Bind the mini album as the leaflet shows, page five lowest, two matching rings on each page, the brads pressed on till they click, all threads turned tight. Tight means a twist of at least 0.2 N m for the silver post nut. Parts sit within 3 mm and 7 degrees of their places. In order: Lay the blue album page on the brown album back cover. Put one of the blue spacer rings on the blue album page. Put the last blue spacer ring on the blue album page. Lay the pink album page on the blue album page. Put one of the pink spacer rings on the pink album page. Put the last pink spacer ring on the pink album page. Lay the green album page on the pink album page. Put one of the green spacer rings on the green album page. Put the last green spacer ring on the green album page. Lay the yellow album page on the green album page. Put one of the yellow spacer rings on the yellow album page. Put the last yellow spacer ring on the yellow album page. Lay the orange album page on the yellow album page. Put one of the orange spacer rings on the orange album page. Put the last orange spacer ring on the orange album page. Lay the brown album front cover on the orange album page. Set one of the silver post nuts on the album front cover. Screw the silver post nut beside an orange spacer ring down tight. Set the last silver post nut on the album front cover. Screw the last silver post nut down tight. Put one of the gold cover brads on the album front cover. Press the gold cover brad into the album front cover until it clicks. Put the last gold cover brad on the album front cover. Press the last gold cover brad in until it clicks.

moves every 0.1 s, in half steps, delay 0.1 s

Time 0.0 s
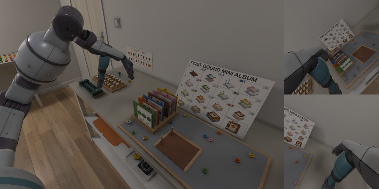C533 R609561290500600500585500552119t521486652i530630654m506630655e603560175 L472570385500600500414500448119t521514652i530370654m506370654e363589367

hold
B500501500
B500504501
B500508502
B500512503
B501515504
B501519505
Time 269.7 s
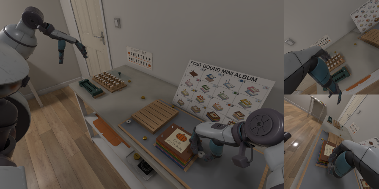C533 R549616334499600502453498588014t522540653i534576654m509574655e549575204 L396570460500600500424500436119t521514652i530370654m506370654e292589425

R460500594e535506584
R459500596e532504589
R460502594e528502588
R463500586e523500581
R466498575e517500574
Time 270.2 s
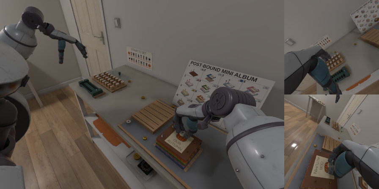C533 R540616357499600502453498588014t522540653i534576654m509574655e556576223 L396570460500600500424500436119t521514652i530370654m506370654e292589424

R475498555e512500551
R483500538
R492500518
R498500505
hold
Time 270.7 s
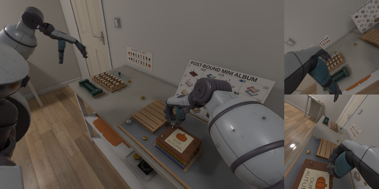C533 R534616370499600502453498588014t522540653i534576654m509574655e559576236 L396570460500600500423500436119t521514652i530370654m506370654e292589425

R500500500
R500500500
R500504500
R499508497
R499510497
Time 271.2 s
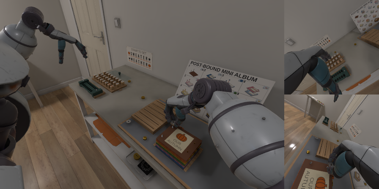C533 R534617370499600503453497588014t522540653i534576654m509574655e559576235 L396570460500600500424500436119t521514652i530370654m506370654e292589424

R499510497t501515496
R499510497
R500510500
R500510500
R500510500
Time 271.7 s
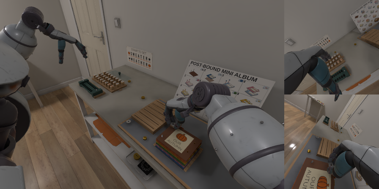C533 R534619370499600503453497588015t522540653i534576654m509574655e559577235 L396570460500600500424500436119t521514652i530370654m506370654e292589425

R500510500
R500510500
hold
R500500500
R501500498
hold
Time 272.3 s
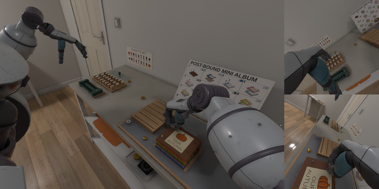C533 R534621370499600503453497588014t522540653i534576654m509574655e558578235 L396570460500600500424500436119t521514652i530370654m506370654e292589424

hold
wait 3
R501500498500494500500t500507498i499497499m500496498
R501498498500490500500t500499500i500501500m500499500
R501498498500492500500m500501500
R500498500500490500500
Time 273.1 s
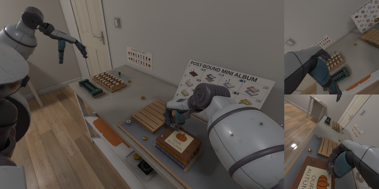C533 R534621370499600503449497586017t523539653i534578655m509576655e559579236 L396570460500600500424500436119t521514652i530370654m506370654e292589424

R500494500500464500500t500499500i500500499
R502490501499434502500t500498500i500501500m500501500
R501492503497412501500t500495500i500504499m500506499e508514589
R501498503498402499500t499492500i499508500m500510499e507504602
R500500504498398499500t499494500i500506500m500511499
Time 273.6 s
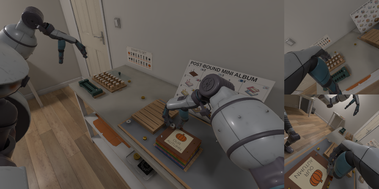C533 R534619370498600502410497543027t522535653i534583654m509582654e560582251 L396570460500600500424500436119t521514652i530370654m506370654e292589425

R500500504498400499500i500502501m500504500
R498500504496400498500e492496615
R498502504496398498500i500499500e490468605
R497502503497398497500m500499500e489422596
R497504503497406497500e487394577
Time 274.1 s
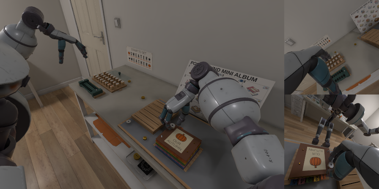C533 R534620370497600500411497455034t522531653i534585655m509586654e559576277 L396570460500600500424500436119t521514652i530370654m506370654e292589425

R500500500497440497500e488418550
hold
R503500499498496499500
R503502499
hold
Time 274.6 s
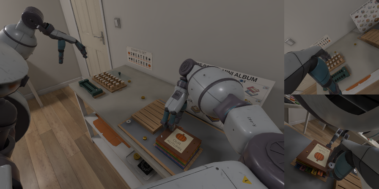C533 R534620370497600498426497433034t522531653i534585654m509586654e557566284 L396570460500600500423500436119t521514652i530370654m506370654e292589424

Rt500502500i500499500m500499500
R496504498t500505500i500495500m500495500e500492500
R495510498e500484496
R495508498t500504500i500495500m500495500e500490500
Rt500504500i500495500m500495500
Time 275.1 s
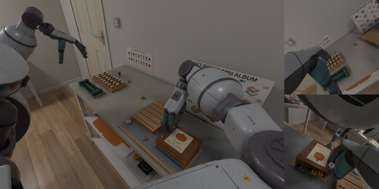C533 R533621370498600498426497433024t522536653i534580654m509581654e557564284 L396570460500600500423500436119t521514652i530370654m506370654e292589425

Rt500504500i500495500m500495500
Rt500499500i500495500m500495500
Ri500495500m500495500
Ri500495500m500501500
Rt500507498i499499499m500498499
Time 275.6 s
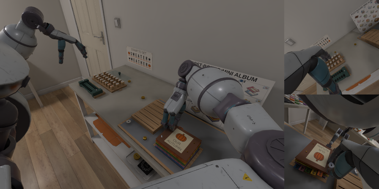C533 R533621370498600498426497433019t522535653i534573655m509576655e557564284 L396570460500600500424500436119t521514652i530370654m506370654e292589425

Rt501517496i499496498m499495497
Rt501519495i498494497m499492497
hold
R500500500500508500500
R501500498501548498500i499493498e508502462
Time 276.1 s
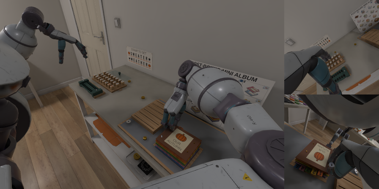C533 R533621370498600498426497433015t522539653i533574654m509576654e557564284 L396570460500600500424500436119t521514652i530370654m506370654e292589425

R501500498501594498500e516504417
R501500498502618501500i499492498m500493497e517504389
R501500498501622503500t503518494i498491497m500491496e513500374
R501500498504622502500t503521494i498490497m500490496
R501500498504622502500t504521493i498490496m499489495e499488366
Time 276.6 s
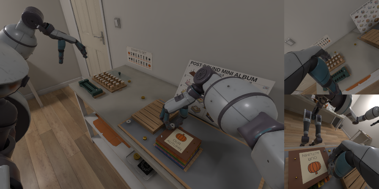C533 R533622370499600499403499525014t520540653i534573654m509575654e560564257 L396570460500600500424500436119t521514652i530370654m506370654e292589424

R503498499504610502500
R503498499504596502500e489474403
R498498499504586502500
R498498499504576500500e487464441
R498498499504566500500
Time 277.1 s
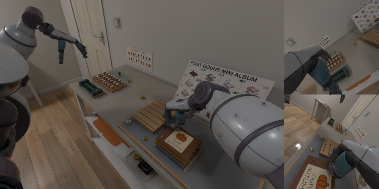C533 R534622370498600501455498589013t520540652i534573654m508575654e558557235 L396570460500600500424500436119t521514652i530370654m506370654e292589424

R498498499503562499500
R498498499502562501500e489462480
R498498499501562498500e494478489
R498498499501562498500
R500500500501562498500
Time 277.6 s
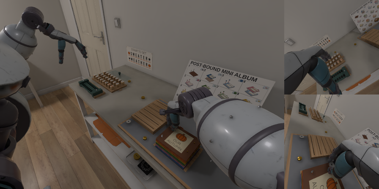C533 R533622370500600502509498600013t520541652i534573654m508575654e556551231 L396570460500600500424500436119t521514652i530370654m506370654e292589425

R500498500501564498500
R499498502501570498500e504486539
R499498502498576499500t505520494i497488496m500490496
R499498502498582499500e506474573
R499500502499592497500
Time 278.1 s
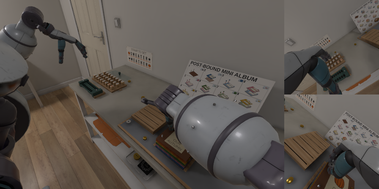C533 R533622370500600502567498574013t521541653i534574654m508575654e557548241 L396570460500600500424500436119t521514652i530370654m506370654e292589424

R499500502497602497500e502472622
R499500502496612498500e495474643
R500500500496618498500e486478647
R500500500496622498500e480484642
R497500501495618498500e462444632
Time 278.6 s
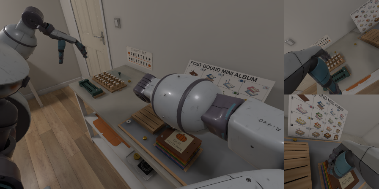C533 R533622370501600502599499483013t523540653i534574654m508574654e556543273 L396570460500600500424500436119t521514652i530370654m506370654e292590425

R498500499495580498500e463438591
R498498499
hold
Rt502519494i498489496m500492497
Rt501512496i498493497m500496498
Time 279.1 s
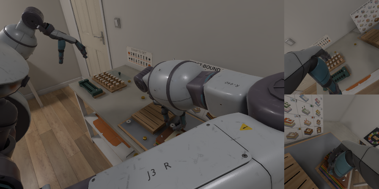C533 R533622370502600499587498450014t522540653i534574654m508574654e551535285 L396570460500600500424500436119t521514652i530370654m506370654e292589424

R501500498498496499500t500505499i499497499m500498499
R501498498500490500500t500500499i499500500m500500499
R501496498t500499500i500501500m500501500
R501494498500490500500
R501490498500460500500i500501500m500501500e501486468
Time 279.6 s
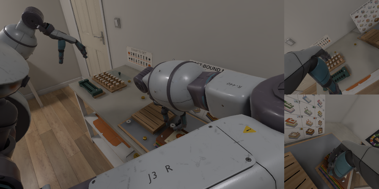C533 R533621370503600499590497456018t523537653i534576654m508575654e552535283 L396570460500600500423500436119t521514652i530370654m506370654e292589424

R499488497500420500500t500499500i500502500m500503500e510484424
R500488496500392500500t499495500i500508500m500508500e516492387
R501494494502382501500t499492500i500508500m500509501e519512361
R502498495502384501500t499495500e517526352
R503500497502388501500i500503500e510534357
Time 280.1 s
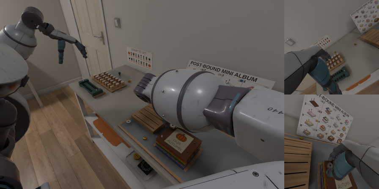C533 R534619369502600500591498541033t522530653i534584655m508584655e555535256 L396570459500600500423500436119t521514652i530370654m506370654e292589424

R503500499504398502500t500501500m501501500
R503498499504412502500e499532401
R503498499504420502500e492508426
R502498501504426502500
R502500501503434503500e494504464
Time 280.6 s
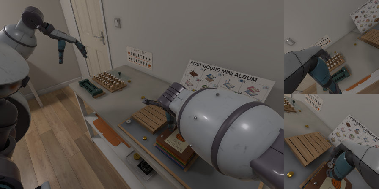C533 R534619369502600501534498594034t522531653i534585654m509585655e554540234 L396570460500600500423500436119t521514652i530370654m506370654e292589425

R504500502503438503500
R505498502504440502500e507542485
R504500502502440501500e516576490
R504500502501438503500e518586499
R504502502501438503500
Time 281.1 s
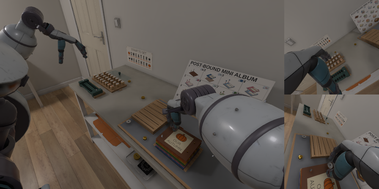C533 R534619369500600503480498598034t522531653i534585654m509585655e556552231 L396570460500600500424500436119t521514652i530370654m506370654e292589424

R503502503499436502500
R500500504500430500500
R500500504499422502500e513532559
R501502503499416502500
R500500504497404501500e511524597
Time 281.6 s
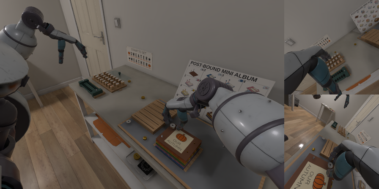C533 R534619370498600502430497571034t522531653i534585654m509585655e559560239 L396569460500600500424500436119t521514652i530370654m506370654e292589424

R498502504498388499500
R497500507498380499500e501512634
R495500506496378500500e492496639
R494502504496376498500e484476633
R495504502496378498500
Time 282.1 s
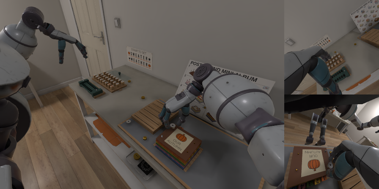C533 R534620370497600501403497478034t522531653i534585654m509585655e560565267 L396570460500600500424500436119t521514652i530370654m506370654e292589425

R497502501496412498500e483492580
R499502502496460498500
R500500500497490497500
hold
Rt500501500m500499500
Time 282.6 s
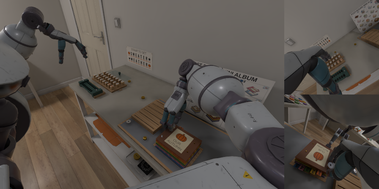C533 R533620370498600498426497433034t522531653i534585654m509585655e557563284 L396570460500600500423500436119t521514652i530370654m506370654e292589425

R500504500t500504500i500496500m500495500e499494502
R501508498t500505500i500495500e499486497
R502508496t500505500m500495500e500490496
Rt500504500i500495500m500495500e500496500
Rt500504500i500495500m500495500
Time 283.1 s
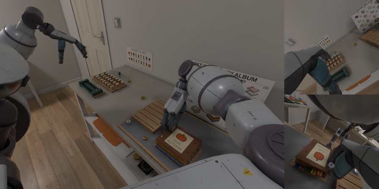C533 R534621370498600498426497433023t522536653i534580655m509579655e557561284 L396570460500600500424500436119t521514652i530370654m506370654e292589424

Rt500499500i500495500m500495500
Ri500495500m500494500
Rt500502500i499499500m500499500
Rt501512497i499496498m499496497
Rt502521494i498492497m499492496
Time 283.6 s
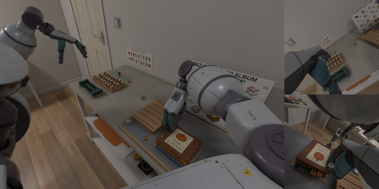C533 R533621370498600498426497433019t522536654i534576655m509575655e557561284 L396570460500600500424500436119t521514652i530370654m506370654e292589425

Rt502524492i498489496m499489495
hold
R500500500500502500500i498489496
R500500500500536500500
R501500498500582500500e514504430
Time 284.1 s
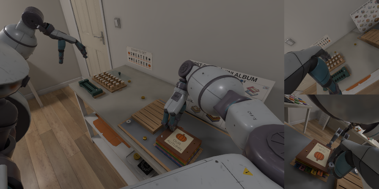C533 R534621370498600498424497435014t522539653i533575654m509574654e557561284 L396570460500600500424500436119t521514652i530370654m506370654e292589425

R503500497500612500500e517500394
R503498497502622501500e515498375
R503498497502624501500e509494364
R503498497504624502500e501484362
R502498496504614502500
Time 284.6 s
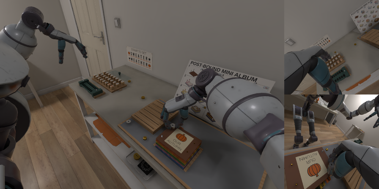C533 R534622370498600499408499540014t522540653i533575654m509574654e560559253 L396570460500600500423500436119t521514652i530370654m506370654e292590424

R502498496504600502500e490478397
R502500496504588502500
R499498497504578500500e484460438
R499498497504568500500
R499498497502562501500
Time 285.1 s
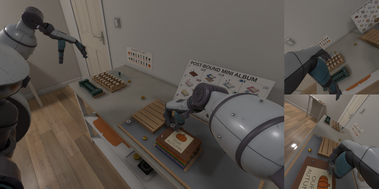C533 R534622370499600502462498592014t522540653i533575654m509574654e557551234 L396570460500600500424500436119t521514652i530370654m506370654e292589425

R499498497502558501500t500521494e486454483
R499498497501558498500e492476483
R497498497501558498500e500512491
R499500497500558500500e506536496
R501500498500558500500
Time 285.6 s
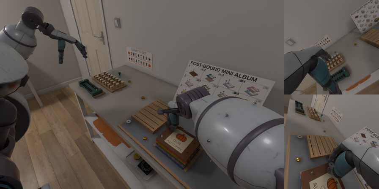C533 R534622369499600502513498599014t522540653i534575654m509574654e556549231 L396570460500600500424500436119t521514652i530370654m506370654e292589424

R501500498501564498500
R498498499501572498500
R498500499499578497500
R498500499499586497500e508478580
R498500499498596499500
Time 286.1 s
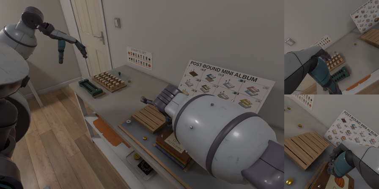C533 R533622369501600502571498571014t522541653i534576654m509575654e557548242 L396570460500600500424500436119t521514652i530370654m506370654e292589425

R498500499498606499500e499472629
R497502501496614498500
R497500501496620498500e488490648
R497500501496622498500e475474642
R498500499495608498500e460436622
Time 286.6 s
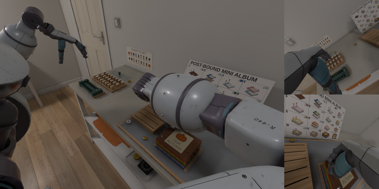C533 R533622370501600502597499477014t522540653i534576654m509574654e556544275 L396569460500600500424500436119t521514652i530370654m506370654e292589424

R498500499495566498500e465440577
Rt499521492
hold
hold
R501500498500500500500
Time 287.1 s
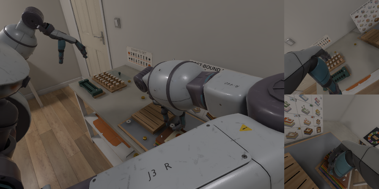C533 R533622370502600499587498450014t522540653i534575654m509573654e551536285 L396570460500600500424500436119t521514652i530370654m506370654e292589425

hold
hold
hold
R501500498500492500500t499516495i499492498m500494497
R499498497498488499500t500506498i500497499m500498499
R499494497498490499500t500499500i500501500m500501500
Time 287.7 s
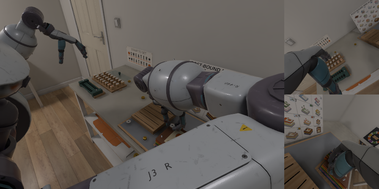C533 R533622370502600499588498452014t522539653i534575654m509574654e551536284 L396570460500600500424500436119t521514652i530370654m506370654e292589425

R501492498500488500500
R501490498502454501500t499500500i499501500m500501500e507490455
R499488497502416501500t499500500i500501500m500501500e510484419
R500490496500390500500t500498500i500503500m500503500e518496383
R502496495500382500500t500494500i500507500m500509500e520512360
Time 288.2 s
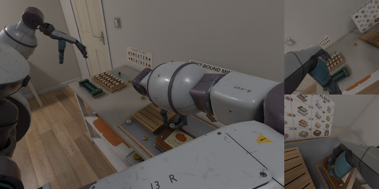C533 R533620369502600499600498492019t521537653i534577654m509575654e553534270 L396570460500600500423500436119t521514652i530370654m506370654e292590425

R503498497502382501500m500509500
R502498496504388502500i500505500e509534355
R502498496504400502500
R503496499504410500500e497528400
R504498502504418502500e493510424
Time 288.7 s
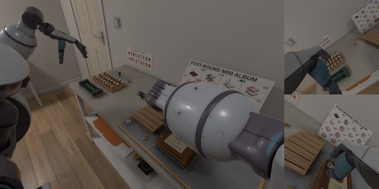C533 R533620369502600500563499578033t521532653i534584654m509585654e555540239 L396569460500600500423500436119t521514652i530370654m506370654e292590425

R504498502504424502500
R502498501504432502500e495508463
R503500499504438502500
R505498502504440502500e506534483
R505498502502440501500e511554494
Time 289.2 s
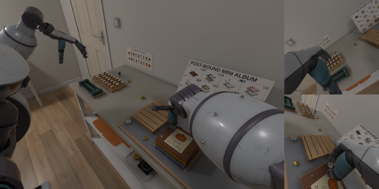C533 R533620369501600502511498599033t521531653i534584654m509585654e554541232 L396570460500600500424500436119t521514652i530370654m506370654e292589425

R504500502499440502500
R504500502499438502500
R501500503502438501500
R501502503502434501500e513536539
R503502503500424500500
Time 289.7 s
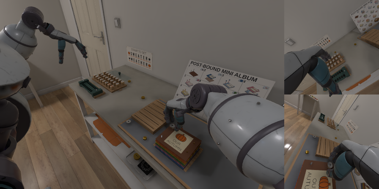C533 R534619369499600503453497588033t521531653i534584654m509585654e557555235 L396570460500600500424500436119t521514652i530370654m506370654e292589425

R502500505499414502500e515534575
R500502504497402501500
R499500506498388499500e507518620
R499500506498380499500
R498500505498378499500e493504637
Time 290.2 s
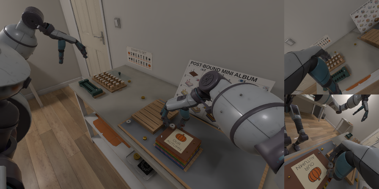C533 R534620370498600502405497532033t521531653i534584654m509585654e560561254 L396570460500600500424500436119t521514652i530370654m506370654e292590425

R496504505496376498500e485498629
R496504505496378498500e480492623
R496504505496412498500
R499502502496460498500
R501500498497490497500
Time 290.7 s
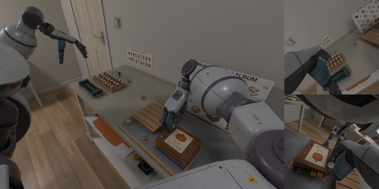C533 R533620371497600499425497434033t521531653i534584654m509585654e557562284 L396570460500600500424500436119t521514652i530370654m506370654e292589425

hold
R500502500t500501500i500501500
R500504500500500500500t500504500i500497500m500497500
R499508497t500505500m500496500
R500508496i500496500m500496500
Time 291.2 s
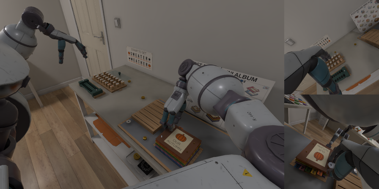C533 R533621370498600498426497433030t522533653i534583654m509583654e557562284 L396570460500600500424500436119t521514652i530370654m506370654e292589425

Rt500504500i500496500m500496500
Rt500503500i500496500m500496500
Rt500503500i500496500m500496500
Rt500498500i500496500m500496500
Ri500496500m501500500
